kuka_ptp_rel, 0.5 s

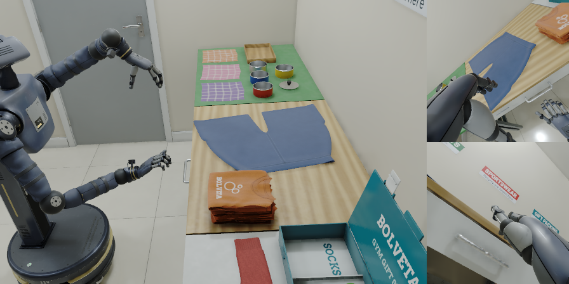R joints 29 19 -58 79 -81 -52 112, 670 -83 57, 93 0 -37, 37 0 93, 0, tips 64 96 80, 23 81 105, 5 84 111, -13 78 106, -31 69 92. L joints 115 6 -78 65 -105 94 -123, 611 -20 435, 0 0 -100, -100 0 0, 96, tips 15 12 123, 21 -106 124, 4 -106 125, -13 -107 122, -28 -104 102. Torso joints 552. Base. Camera 918 -1390 1052, -3 83 -55, 100 0 -5

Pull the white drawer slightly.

R: PTP_REL {A1 6.68, A2 0.13, A3 -3.57, A4 -10.69, A5 -6.14, A6 7.33, A7 15.56}
R: GRIP(0.5)
